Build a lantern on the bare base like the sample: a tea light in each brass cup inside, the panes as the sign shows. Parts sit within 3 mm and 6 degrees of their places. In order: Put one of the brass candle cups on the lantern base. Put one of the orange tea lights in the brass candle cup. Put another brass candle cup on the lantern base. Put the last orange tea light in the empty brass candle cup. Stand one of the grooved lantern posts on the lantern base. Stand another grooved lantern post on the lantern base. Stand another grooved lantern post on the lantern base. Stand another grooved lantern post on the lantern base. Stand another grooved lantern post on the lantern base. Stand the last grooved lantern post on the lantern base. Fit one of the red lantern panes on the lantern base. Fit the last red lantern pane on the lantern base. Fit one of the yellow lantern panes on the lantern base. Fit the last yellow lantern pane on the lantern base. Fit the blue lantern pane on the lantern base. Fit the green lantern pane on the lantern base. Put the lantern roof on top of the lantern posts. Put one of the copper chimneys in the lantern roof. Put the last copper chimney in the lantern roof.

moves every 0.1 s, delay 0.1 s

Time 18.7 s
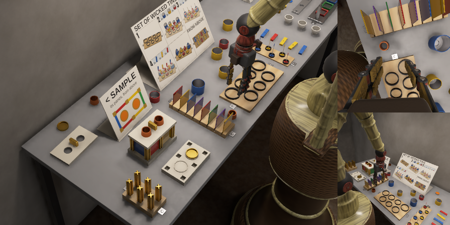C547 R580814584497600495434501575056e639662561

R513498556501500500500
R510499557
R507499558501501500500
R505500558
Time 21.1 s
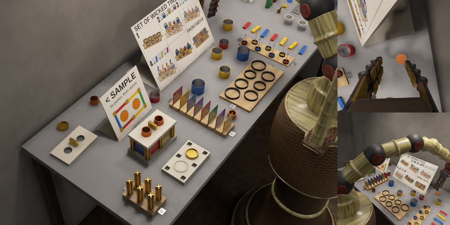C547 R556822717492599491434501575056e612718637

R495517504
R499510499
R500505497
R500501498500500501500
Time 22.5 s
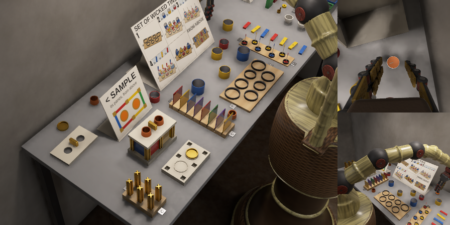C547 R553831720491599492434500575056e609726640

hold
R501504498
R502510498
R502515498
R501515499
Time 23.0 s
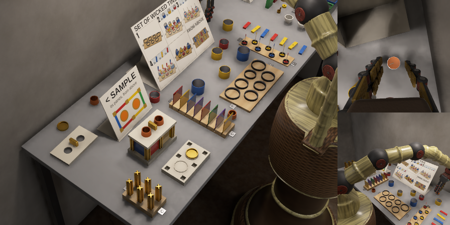C547 R553834720491599491434500575056e609728641

R501512498
R501507498
hold
hold
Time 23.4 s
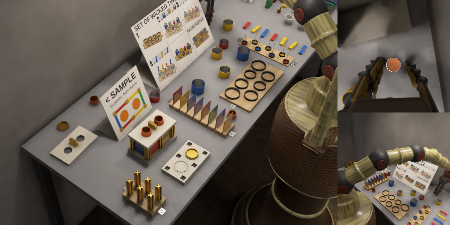C547 R553839720491599491434500575056e609731641

hold
R500498498501500500470
hold
R500498498500500500500
hold
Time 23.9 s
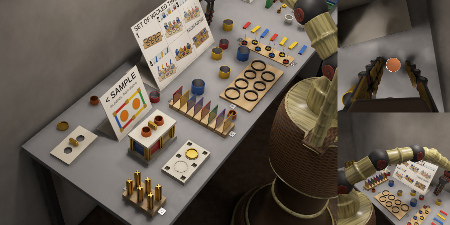C547 R553839720491599492434500575056e609730641

hold
hold
R501498498
R501498498
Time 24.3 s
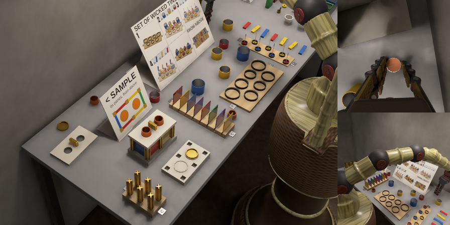C547 R553839720491599492434500575037e609731641

hold
hold
R500496498
R500491498
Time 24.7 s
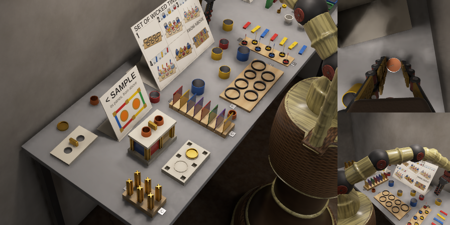C547 R553839720491599492434500575036e609731641

R500483498
R501473499
R502462497
R505452493
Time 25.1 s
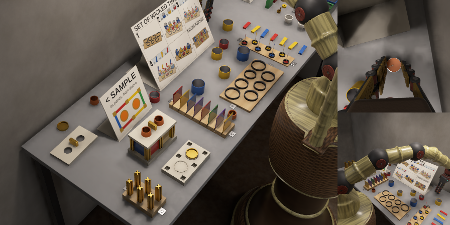C547 R553834720491599492434500575035e610727640

R512453483
R522462470
R529474459
R531481453
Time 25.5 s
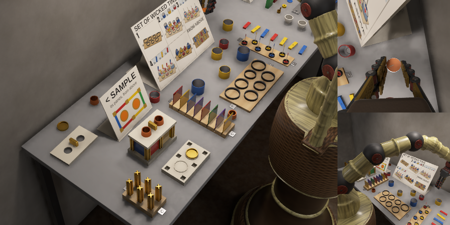C547 R558817714490599493434499575035e614710634

R530486451
R528489450
R526491449
R525492447
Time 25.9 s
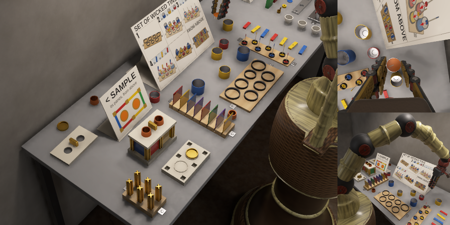C547 R570811695490599493434499575035e622691620

R523493446
R520494445
R518495444
R516496443
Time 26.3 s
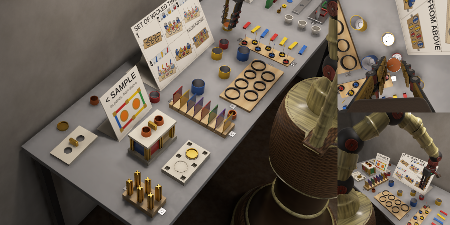C547 R579808673490599493434499575035e629678605

R514496443
R512497443
R509498443
R507499443
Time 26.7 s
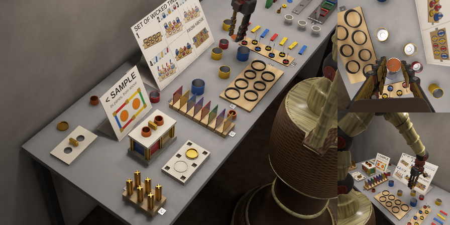C547 R585807649491599493434499575035e635669589

R505499443
R503499442
R501499442
R498499443
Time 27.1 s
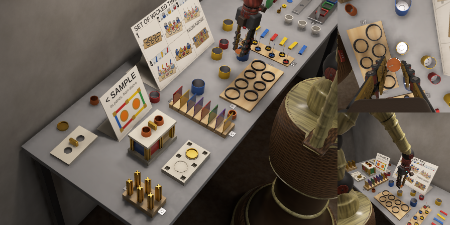C547 R587808625491599493434499575035e640664575

R496500443
R493501444
R491502444
R488502445
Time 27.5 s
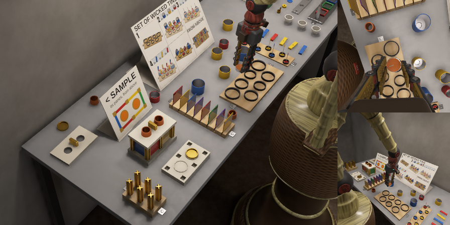C547 R585808602491599493434500575035e645662564

R486502445
R484501445
R482502446
R480503447
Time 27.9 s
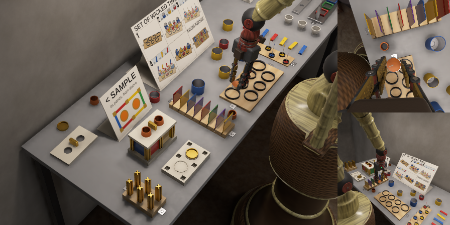C547 R579810579491599493434499575035e646661557

R477503448
R475503449
R472504450
R471505451
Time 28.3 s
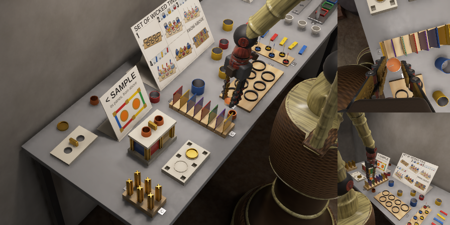C547 R569812557491599493434500575035e640662553

R469505452
R468505453
R466507454
R464508456
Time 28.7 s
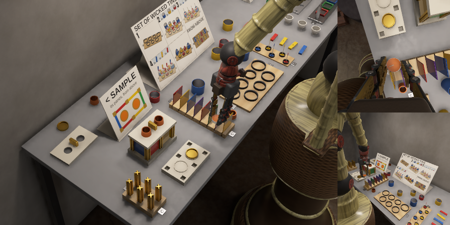C547 R556815537491599492434500575035e628665548

R463510459499500501500
R464512462
R471516470
R481521482
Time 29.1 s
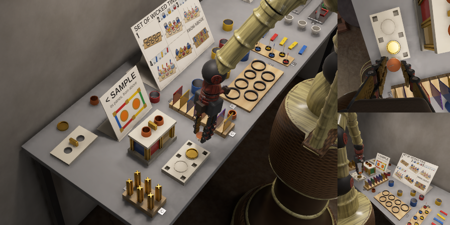C547 R541819520492599492434500575035e614671540

R491521492
R497515498
R500508500
R501504500
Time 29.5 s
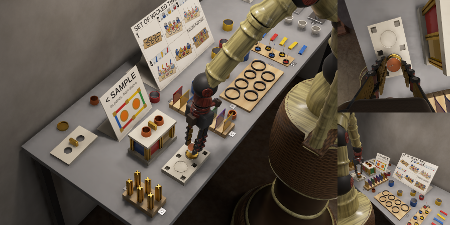C547 R535828515491599491434501575035e605677537

hold
hold
hold
hold
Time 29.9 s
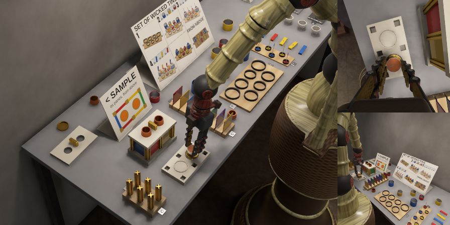C547 R535829515491599491434500575035e604678536

hold
hold
R502499501
R502499502
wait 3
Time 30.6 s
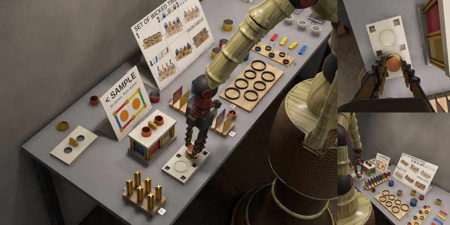C547 R535829516491599491434500575035e604678537

hold
R502500500
R502502501
R502503501
R501503500
R501503500
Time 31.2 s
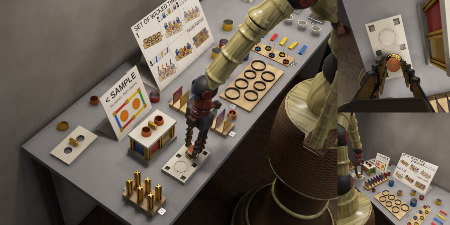C547 R536830516491599491434500575035e604679537

R502504500
R502504500
R502503500
R501503500
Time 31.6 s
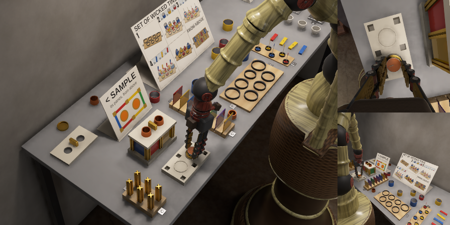C547 R535833516491599491434500575035e602680536

R501501500
hold
hold
R502499501500500501520
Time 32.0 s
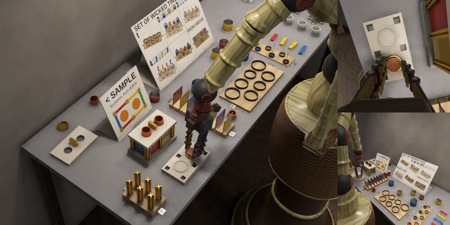C547 R535834516491599491434500575035e602680536

hold
R502498500500500500500
R501498500
hold
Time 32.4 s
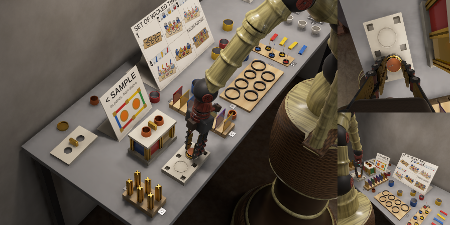C547 R536834516490599491434500575036e602680536

hold
hold
hold
R502497500
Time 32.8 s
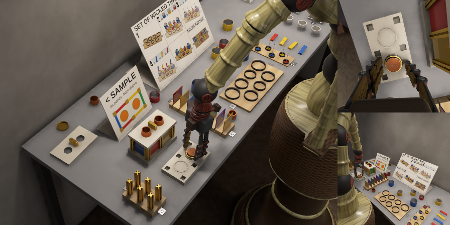C547 R535834516490599491434500575056e602680536

R502493500
R501485500
R501474500
R501464500
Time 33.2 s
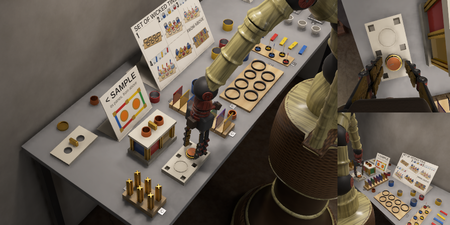C547 R535830516490599491434500575056e603679536

R501457500
R501457500
R500466500
R500478500
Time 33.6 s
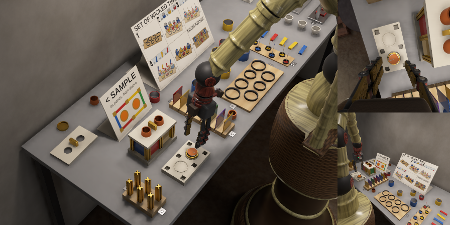C547 R536814516490599491434500575056e613671539

R501490500
hold
hold
hold
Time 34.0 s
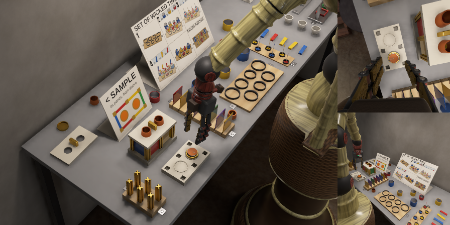C547 R535810516490599491434500575056e616669539

hold
B500505500
B500512500
B500520500
B501528500
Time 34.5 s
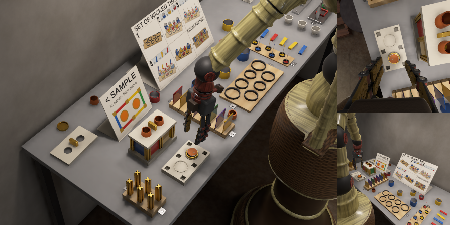C547 R535810515490599491434500575056e614669538

B501535500
B500541500
R502498501 B500546500
B501550499
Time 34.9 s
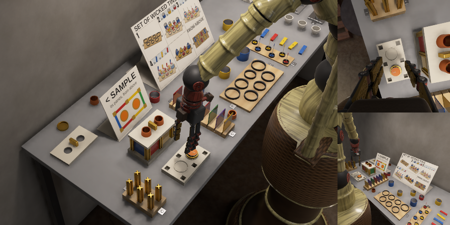C547 R525811504490599491434500575056e605670527

B501553500
B501556500
B501557500
B501556500
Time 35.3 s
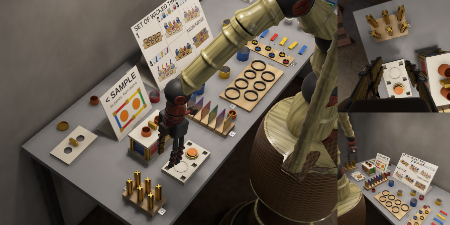C547 R510810488490599491434500575056e590669511

B500554500
B500551500
B501548499
B501543500
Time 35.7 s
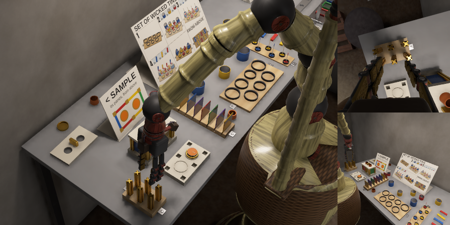C547 R495810471490599491434500575056e576669495

B500537500
B500530500
B500523500
B500516500
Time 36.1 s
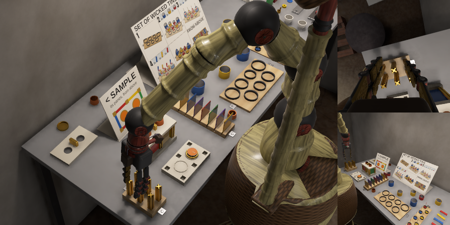C547 R484811460491599491434500575056e565669483

hold
hold
hold
hold
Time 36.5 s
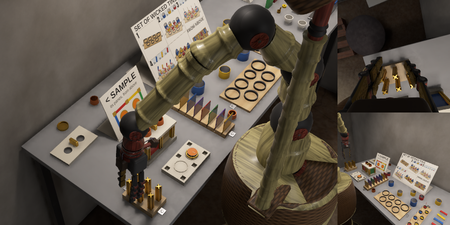C547 R482810457490599491434500575056e563669480

hold
R497500504500500500507
R493500511500501500500
R485500523500504500500
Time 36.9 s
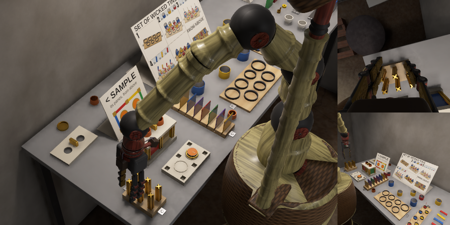C547 R481811457490599491434500575056e562669480

R478501532500507500500
R472503539500511500500
R469503542500515501500
R468503544501517501500
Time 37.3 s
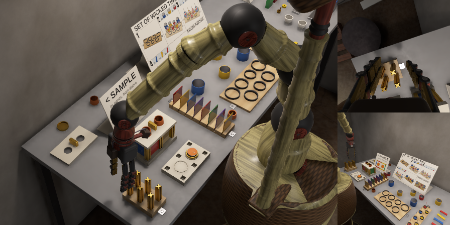C547 R473812470490599492441501581063e556672485

R468503544501518501500
R468503544501518500500
R467503544501518500500
R467503544501518501500
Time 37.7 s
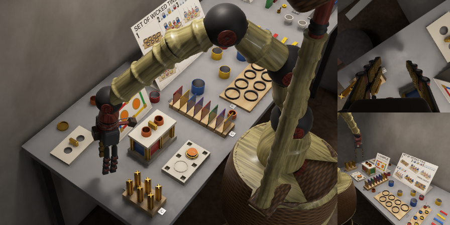C547 R459814488489599494463501593063e546677492

R468504544501518501500
R468503544501518501500
R468504544501518501500
R467503544501518501500
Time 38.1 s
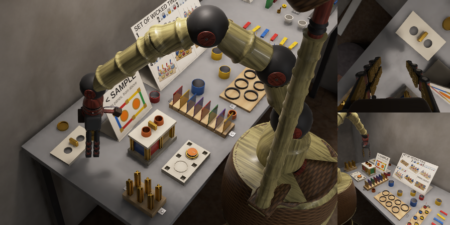C547 R445816507488599497488501599063e537684499

R468504544501518501500
R467504544501518501500
R468505544501518501500
R468505543501517501500
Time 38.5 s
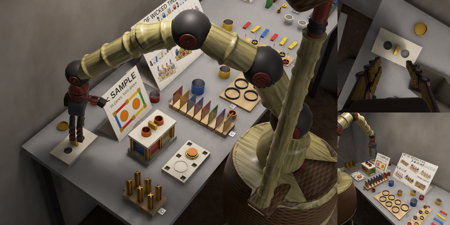C547 R431818526488599501514501599063e527694507

R468506543501517501500
R469507542501516501500
R471509540501513501500
R478514531501507501500
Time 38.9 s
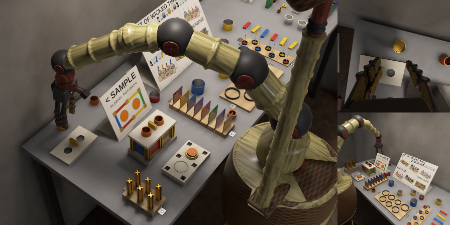C547 R417822544489599504538501593063e517708516

R487518520501503501500
R495517508
R500512502
R501506499
